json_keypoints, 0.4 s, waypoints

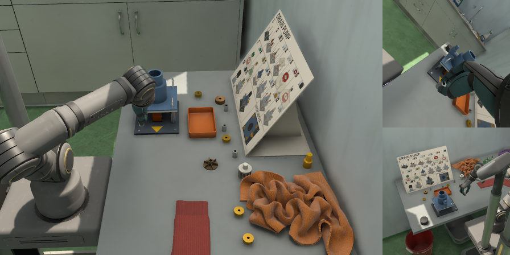R 289 131 117, -1 0 -100, -2 100 0, 7, tips 13 30 104, 17 51 105, 4 47 104. Base. Camera 410 -754 809, 1 77 -63, 100 -3 -1
{"arm": {"points": [289.9, 131.8, 236.8, 289.6, 118.0, 116.9, 289.0, 144.7, 116.8], "thumb": [12.9, 29.7, 103.6], "index": [17.4, 51.1, 105.3], "middle": [3.6, 47.0, 103.7]}, "base": [0.0, 0.0, 0.000]}

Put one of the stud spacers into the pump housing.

{"arm": {"points": [330.0, 186.1, 254.4, 325.0, 177.8, 134.4, 334.2, 195.6, 134.4], "thumb": [14.9, 37.9, 100.9], "index": [16.9, 42.1, 102.3], "middle": [3.6, 47.0, 103.2]}}
